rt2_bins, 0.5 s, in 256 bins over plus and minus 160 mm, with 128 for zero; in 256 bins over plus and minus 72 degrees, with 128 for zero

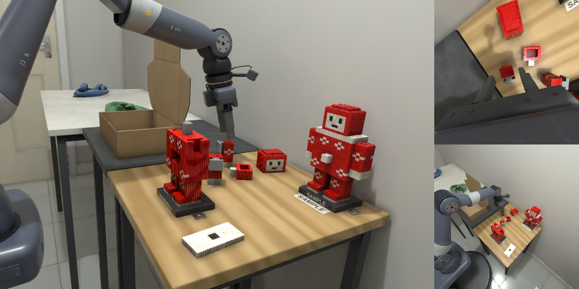R 628 -24 100, 20 -8 -98, -34 -94 0, 54. Base. Camera 132 -676 321, 55 78 -30, 82 -56 6

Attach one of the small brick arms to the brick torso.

0 133 126 97 128 128 127 131 128 128 128
